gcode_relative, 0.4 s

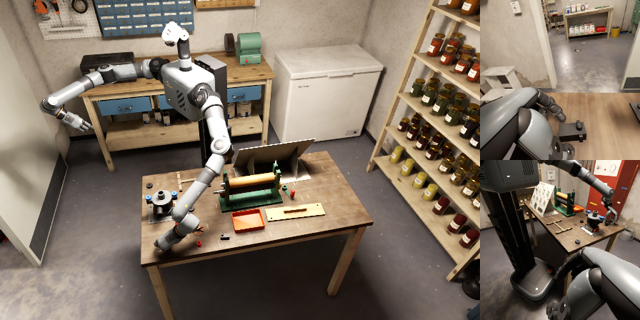R 531 -326 241, -50 -23 -83, -22 97 -14, 19, tips 17 22 123, 26 71 125, 6 44 75, -13 40 66. L 564 468 19, -9 -43 -90, -100 5 7, 22, tips 17 -19 124, 26 -73 125, 6 -43 75, -13 -40 67. Base. Camera 880 1323 1288, -51 -55 -66, -74 67 1

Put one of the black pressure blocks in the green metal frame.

T1 G91 G1 X0.0 Y0.0 Z0.0 A0.0 B0.0 C0.0 S19.3
T2 G91 G1 X0.3 Y-0.1 Z-0.9 A0.0 B0.0 C0.0 S17.3
T2 M100 (thumb) 0.1 -3.7 0.5
T2 M100 (index) 0.1 4.8 0.4
